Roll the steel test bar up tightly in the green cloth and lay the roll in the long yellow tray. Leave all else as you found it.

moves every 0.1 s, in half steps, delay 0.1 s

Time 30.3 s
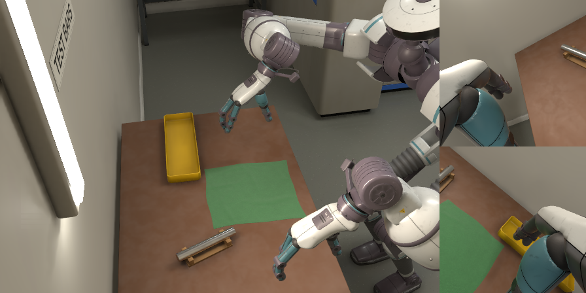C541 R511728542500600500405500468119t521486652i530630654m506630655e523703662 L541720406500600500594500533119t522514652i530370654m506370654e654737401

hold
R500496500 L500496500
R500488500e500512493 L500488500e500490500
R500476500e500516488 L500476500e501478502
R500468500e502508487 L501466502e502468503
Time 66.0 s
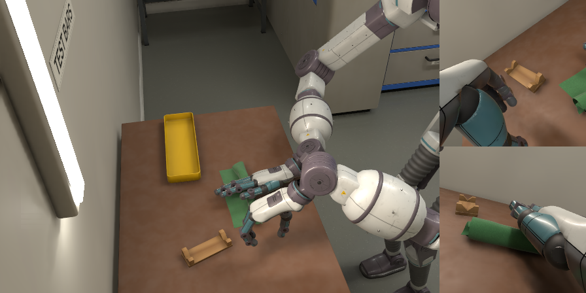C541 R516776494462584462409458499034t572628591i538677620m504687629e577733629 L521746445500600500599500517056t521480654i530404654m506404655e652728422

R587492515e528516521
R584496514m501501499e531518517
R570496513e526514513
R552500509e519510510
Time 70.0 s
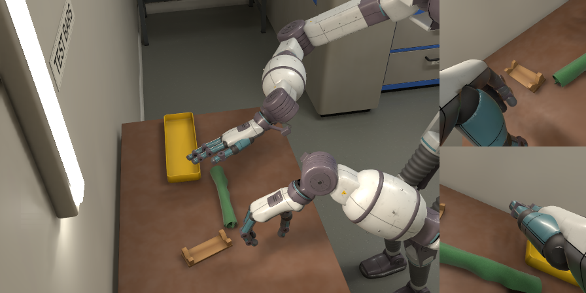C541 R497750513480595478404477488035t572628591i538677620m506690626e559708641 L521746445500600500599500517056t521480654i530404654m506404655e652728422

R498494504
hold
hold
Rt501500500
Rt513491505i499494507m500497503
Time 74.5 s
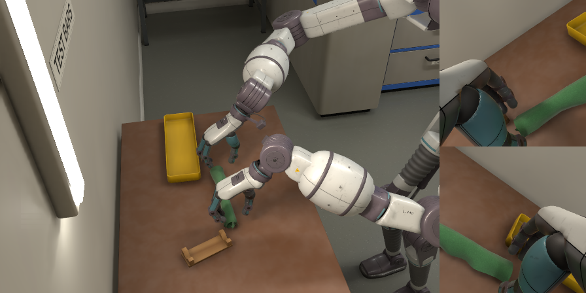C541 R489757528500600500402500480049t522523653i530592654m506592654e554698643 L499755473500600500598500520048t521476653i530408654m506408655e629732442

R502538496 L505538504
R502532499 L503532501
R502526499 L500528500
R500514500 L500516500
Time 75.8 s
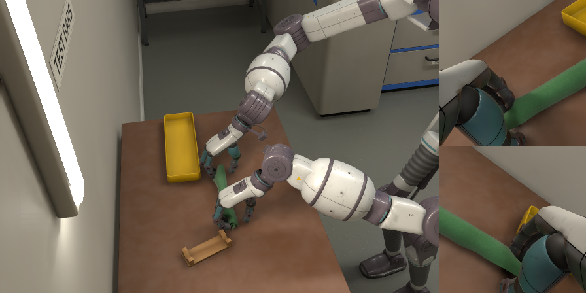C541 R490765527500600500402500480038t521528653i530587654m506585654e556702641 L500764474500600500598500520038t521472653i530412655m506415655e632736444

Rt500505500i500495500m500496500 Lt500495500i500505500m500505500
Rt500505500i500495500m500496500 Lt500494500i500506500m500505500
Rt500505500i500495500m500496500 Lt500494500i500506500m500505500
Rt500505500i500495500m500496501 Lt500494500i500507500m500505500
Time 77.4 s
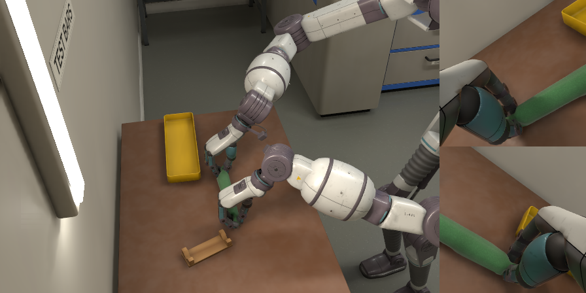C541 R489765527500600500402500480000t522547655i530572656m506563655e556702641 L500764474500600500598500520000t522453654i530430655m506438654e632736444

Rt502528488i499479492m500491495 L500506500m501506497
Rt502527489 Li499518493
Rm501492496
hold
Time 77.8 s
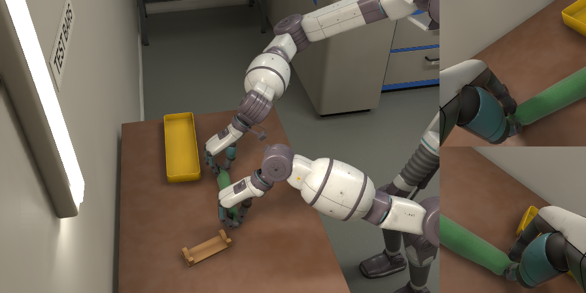C541 R489765527500600500402500480000t522550654i529570655m505561654e556702641 L500764474500600500598500520000t522452653i529431655m506439653e632736444

hold
hold
R500494500 L500496500
R500482500 L500482500
R500466500 L499466498e491486489
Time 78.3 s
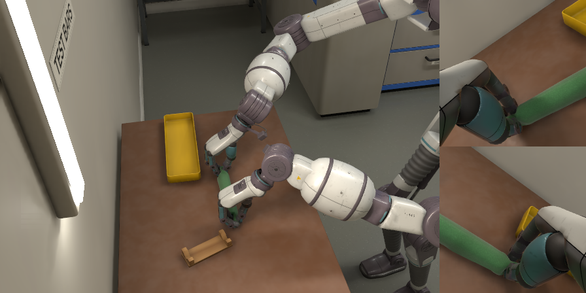C541 R490764527500600500402500480000t522550654i528570655m505562654e556702641 L500763474500600500598500521000t522452653i530431655m506439653e632736444

R502456499 L500454500
R502454499 L501454502
R502456499 L501454502
R499460503e490478503 L500458500
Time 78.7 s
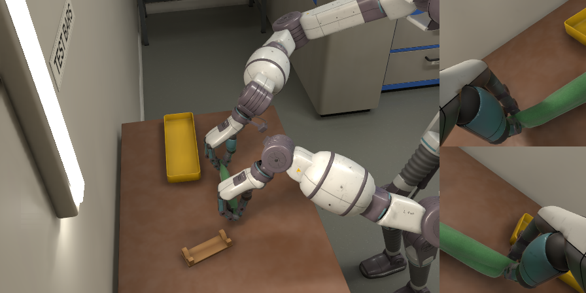C541 R490756527500600500402500480000t522550654i528569655m505562654e554700642 L500755474500600500598500520000t522452653i530431655m506439653e630733442

R499470503 L500470500
R501484502 L503486501
R502492499
hold
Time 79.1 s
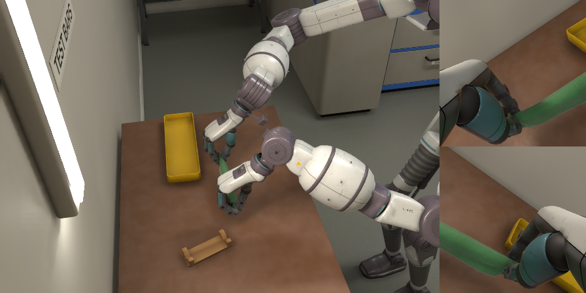C541 R489751527500600500402500480000t522550654i528569655m505562654e553696642 L500749474500600500598500520000t522452653i530431655m506439653e628731442

hold
L500500500
hold
hold
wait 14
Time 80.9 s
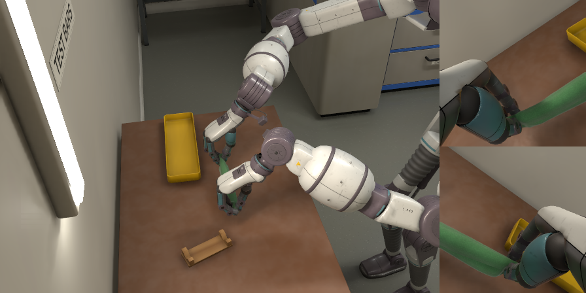C541 R489751527500600500402500480000t522550654i528569655m505562654e553696642 L500750473500600500598500520000t522452653i530431655m506439653e628731442

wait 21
R500482500 L500480500
R499468503 L499466503
R491456517 L488456516
R482462533 L479462535500502500500
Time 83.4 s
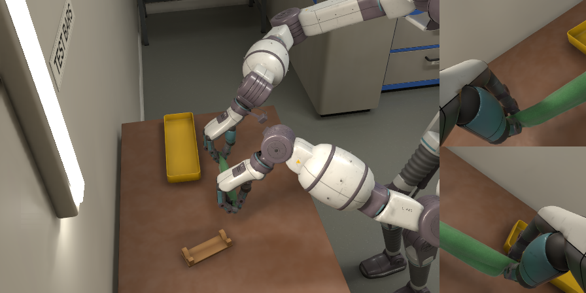C541 R489747527500600500402500480000t522550654i528569655m505562654e553695642 L500746473500600500598500520000t522452653i530431655m506439653e627730442

R466474554 L465474555
R457490569500502500500e510476545 L456488567500502500500
R453498575e512478549 L450496573500502500500
R455498574499502498500e515480547 L450496573
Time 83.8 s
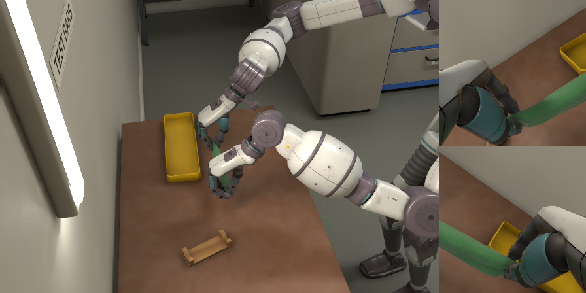C541 R483743537500600501402500481000t522550654i528569655m505562654e554691649 L493741484500600500598500519000t522452653i530432655m506439653e618728448

R455494574498502501500e515482542 L451496572501502502500
R456494572498502501500e516480539 L451494572
R457498573500502500500e514482536 L454500573500504500500
R455496574500504500500e513482534 L451496572
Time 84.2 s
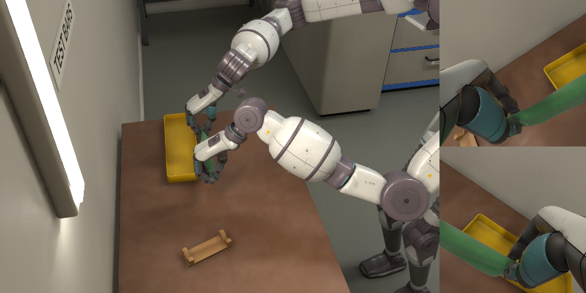C541 R473743553500600500402500482000t522550654i528569655m505562654e557687658 L482741499500600501598499518000t522452653i530431655m506439653e607725460

R454496573e514484531 L451496572
R454496573498502501500e514484529 L451498572499502503500
R455496574498502501500e513484527 L451496572
R457498573e512486525 L451496572501502502500e455460542
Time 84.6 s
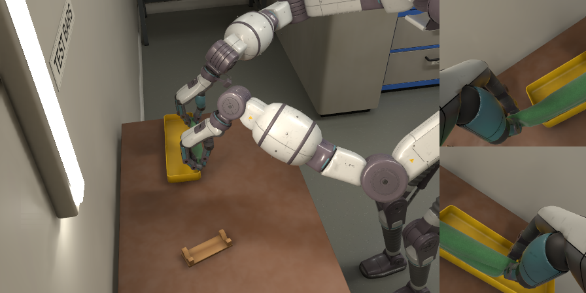C541 R463742568500600500401500484000t522550654i528569655m505562654e559684665 L471742514501600500599499516000t522452653i530431655m506439653e597719472

R459498570500502500500e509488520 L455498570501502502500e453446523
R459494565e507488517 L456496560e453438511
R470494548499502503500e505490513 L467494547e462444506
R481498532 L480496530501502502500e475458501
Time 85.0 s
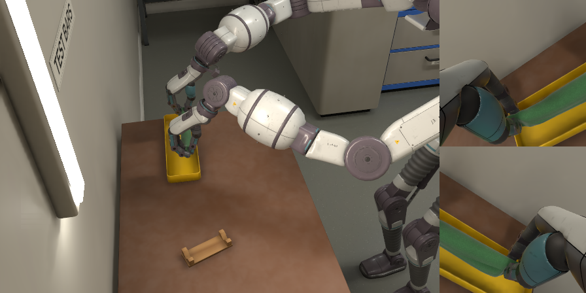C541 R454743583501600500401501485000t522550654i528569655m505562654e561681669 L461741529500600500599500515000t522452653i530431655m506439653e587708479

R491496517500502500500 L492496514e489478497
Le498492497
hold
R502498499501500502500
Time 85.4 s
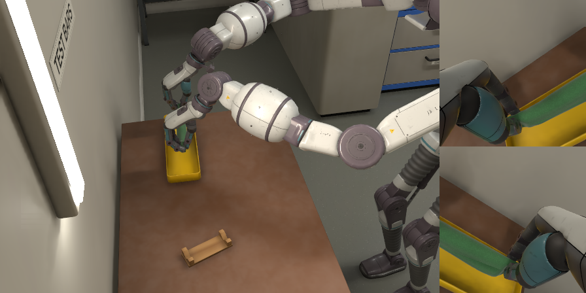C541 R452742587501600500401501486000t522550654i528569655m505562654e562680670 L458741533500600500599500514000t522452653i530432655m506439653e583702479

L500496500
hold
hold
hold
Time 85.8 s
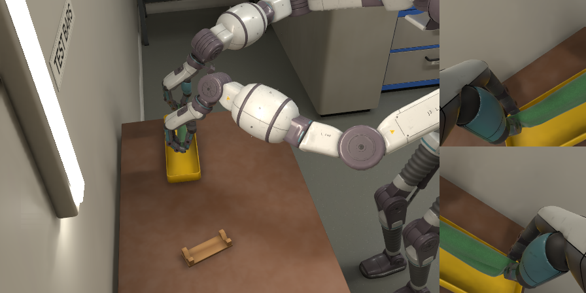C541 R452743587500600501401500486000t522550654i528569655m505562654e562680670 L458741533500600500599500514000t522452653i530431655m506439653e584702479

R502494499 L502496499
L503496498
hold
hold
hold
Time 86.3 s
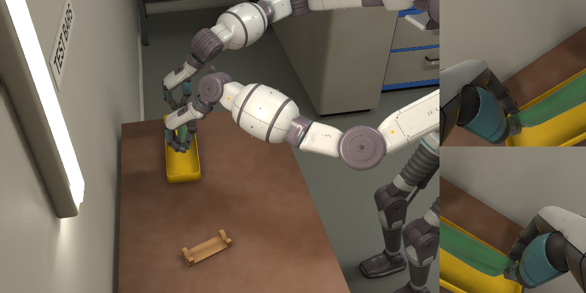C541 R452742587500600500401500486000t522550654i528569655m505562654e562680670 L459741533500600500599500514000t522452653i530431655m506439653e584702479

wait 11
R503510501 L501510502e497494490
R504526502 L503526501e497490483
R505542501 L503542498e498490480
R505544501 L504542500e499492482
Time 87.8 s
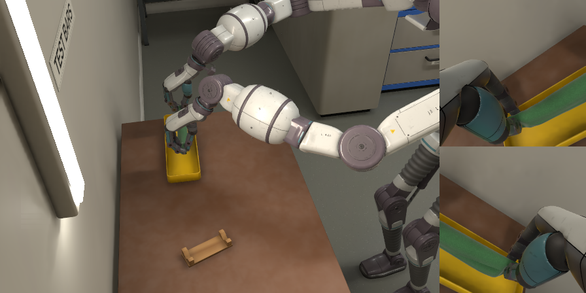C541 R452745587500600501401500486000t522550654i528569655m505562654e562681670 L459744534500600500599500514000t522452653i530431655m506439653e583701477

R509542504 L508540502e503502489
R511534503 L513534502e508512493
R511524503 L512526500
R513524502 L512524500
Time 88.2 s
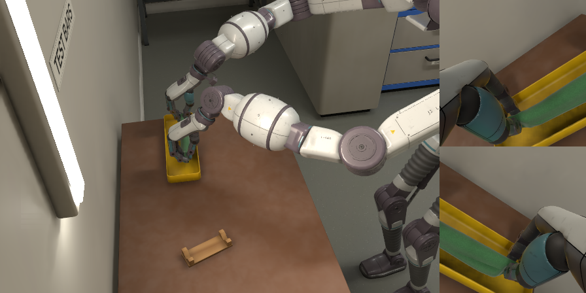C541 R453754588500600500401500486000t522550654i528569655m505562654e563684670 L460753534500600500599500514000t522452653i530431655m506439653e584702475

R507524500 L507524500
R502520499 L502518499
R500512500 L500510500
hold
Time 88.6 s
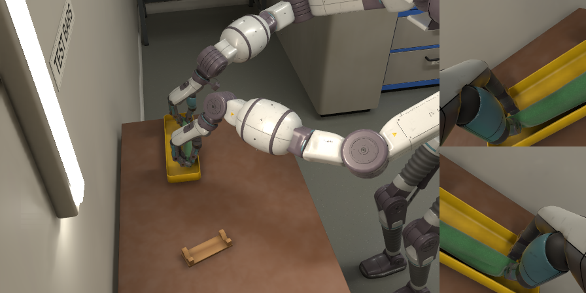C541 R455759588500600500401500486000t522550654i528569655m505562654e564686670 L461758534500600500599500514000t522452653i530432655m506439653e585704475

hold
hold
hold
R499502498t502521491i501485494m501495497 L497502499t502479492i499514494m500503498
R497502499t500507496i501495497m501504499 Lt501492497i500504497m500494500
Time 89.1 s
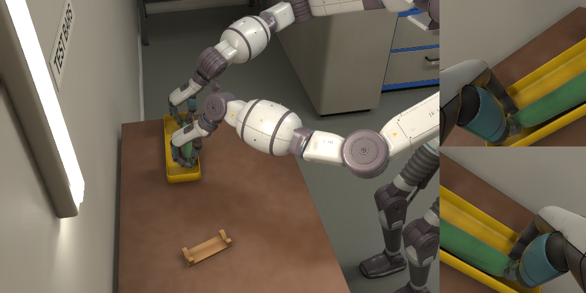C541 R455760588500600500401500486000t522550654i528569655m505562654e564686669 L462759534500600500599500514000t522452653i530432655m506439653e586704475

R495500499t499492499i501506499m500514500 L496500500t500506499i500493499m500486501
R495498499t499488500i500509500m500514501 L495500499t500511500i500491500m500485501
R495498499t499486501i500509501m500513501 L495500499t500513501i500491500m500488501
R496500500t500493501i500505501m500505501 L496498500t500507500i500495500
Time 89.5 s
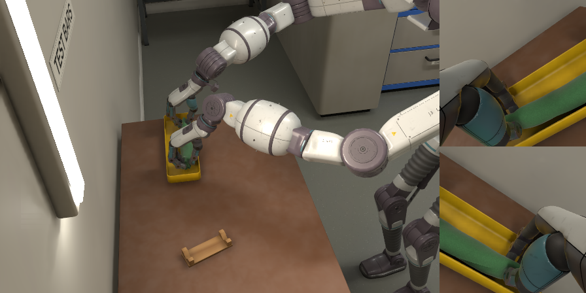C541 R454760588500600500401500486014t522541653i530576654m506575654e564687669 L461759534500600500599500514014t521459653i530424655m506425654e585704476

R496500500i500501500m500502500 L494498501t500502500i500499500m500498500
R496496500t500501500 L496496500
R497486502 L498486497i500501500
R499470505 L499470494t500499500
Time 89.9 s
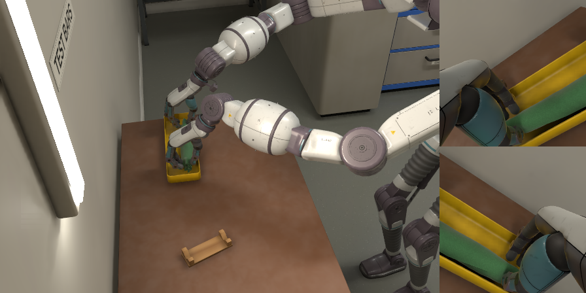C541 R453760588500600500401500486021t521537653i530578655m506579654e563687668 L460759534500600500599500514021t521463653i530421655m506421654e585704477

R500456507 L500456493
R501446509t500498500i500502500m500502500 L505446493t500502500i500498500m500498500
R510432517t500495500i500505500m500505500 L516434484t500506500i500494500m500494500e498482464
R524426530t500491500i500508500m500508500 L531428478t500509500i500491500m500491500e505484449
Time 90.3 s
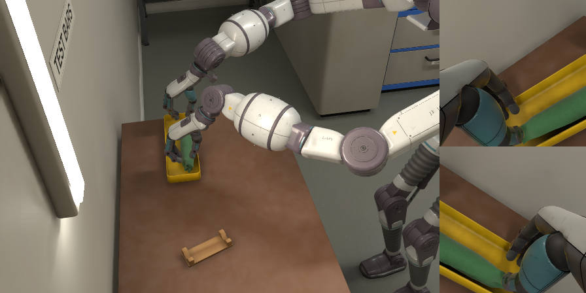C541 R453750589500600500401500486023t521537653i530580655m506580654e564684670 L460749532499600500599500514023t521464653i530420654m506420654e584701474

R549438548t500490500i500510500m500510500 L558438469t500511500i500490500m500490500
R570458561t500489500i500511500m500511500e552452574 L583456464t500511500i500489500m500490500
R578470568t500489500i500511500m500511500 L596470458t500511500i500489500m500489500
R578470568t500489500i500511500m500510500 L594472459t500511500i500489500m500489500
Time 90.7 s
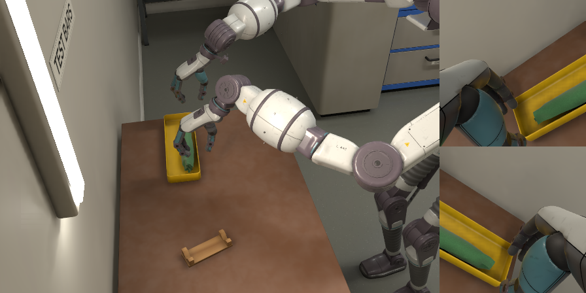C541 R464739600499600501401499486048t521524653i530592655m506593654e571675682 L474738525499600500599501514049t521476653i530407655m506407654e589702460

R573476562t500490500i500509500m500509500 L586478462t500509500i500492500m500491500
R563480554 L575482466i500495500
R545486539 L555486475e526502457
R529492527 L537492483
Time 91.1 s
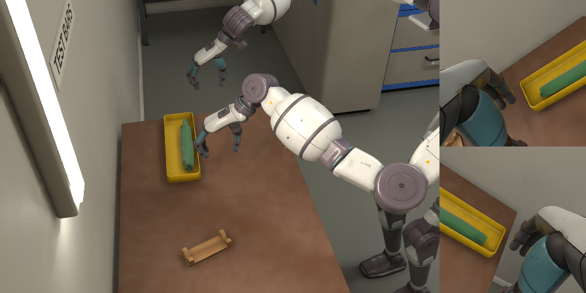C541 R479733612499600500401499486069t521513653i530603655m506603654e585665696 L491732517498600500599502514069t521487653i530397655m506397654e599706446

R512498514 L518498492
hold
hold
R500500500
